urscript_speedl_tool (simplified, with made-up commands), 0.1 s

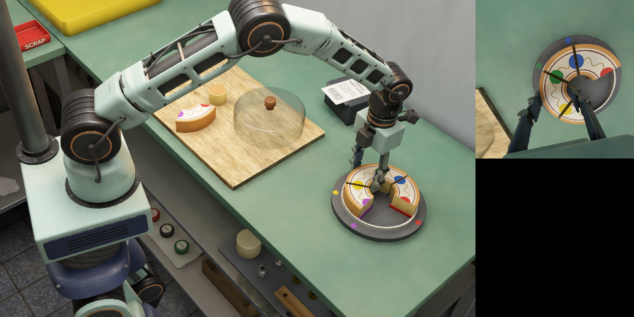R 321 997 934, -1 100 1, 56 2 -83, 58. Base. Camera 1054, 1 71 70, 100 -1 0

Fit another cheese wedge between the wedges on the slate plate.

speedl(in_tool([0.004, -0.001, 0.000, 0.00, 0.00, 0.00]), a=5)
rq_move(115)
set_base([0.000, 0.000, 0.00])
